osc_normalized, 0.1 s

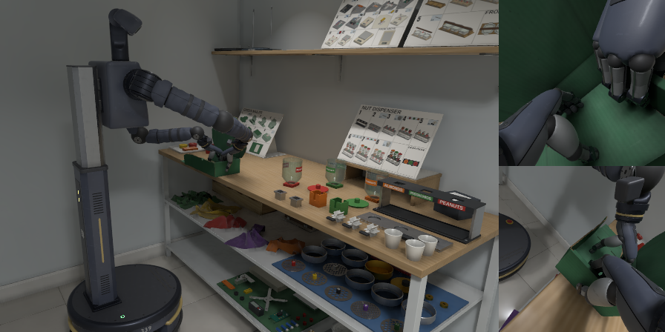R 536 -78 813, 0 0 -100, -27 96 0, 7, tips 17 53 121, 20 77 126, 3 73 125, -12 70 121, -27 71 109. L 553 56 797, 1 -1 -100, -100 5 -1, 76, tips 15 0 124, 21 -91 126, 3 -90 125, -12 -92 122, -27 -94 108. Base. Camera -497 -1687 1354, 57 78 -26, 81 -58 2

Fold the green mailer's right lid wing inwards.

[0.000, 0.000, 0.000, 0.000, 0.000, 0.000, 0.67, -0.004, -0.047, 0.005, 0.000, 0.020, -0.003, 0.000, 0.019, 0.000, 0.000, 0.021, 0.000, 0.000, 0.019, 0.000, 0.000, 0.000, 0.000, 0.000, 0.000, 0.000, -0.57, -0.001, -0.006, -0.002, 0.000, 0.000, 0.000, 0.000, 0.000, 0.000, 0.000, 0.000, 0.000, 0.000, 0.000, 0.000, 0.000, 0.000, 0.000]
